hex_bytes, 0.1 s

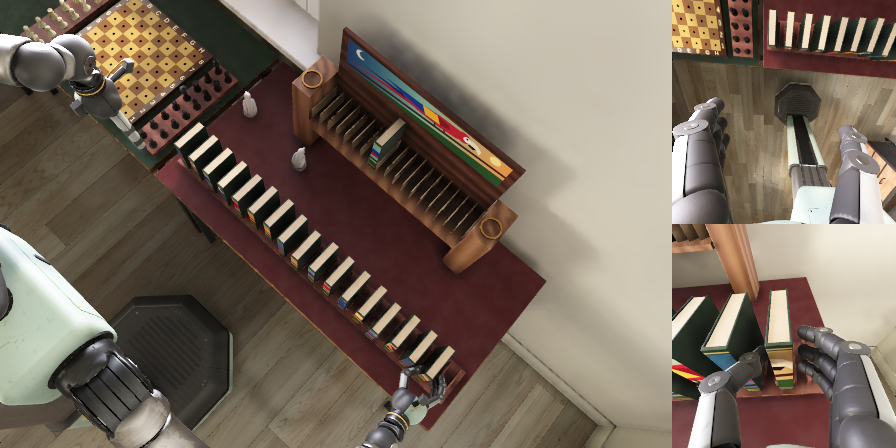R 326 1430 38, 61 42 67, 74 0 -67, 32, tips 0 -26 145, 23 24 147, 0 24 147, -23 24 147. L -413 1045 552, 0 100 0, 74 0 -67, 126, tips 0 76 145, 23 -74 147, 0 -74 147, -23 -74 147. Base. Camera 1552, 6 95 30, 100 -6 0

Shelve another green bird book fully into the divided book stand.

800800800800800800BF1800800800800800800800800800800800800800800800800800800000800800800800800800800800800800800800800800800
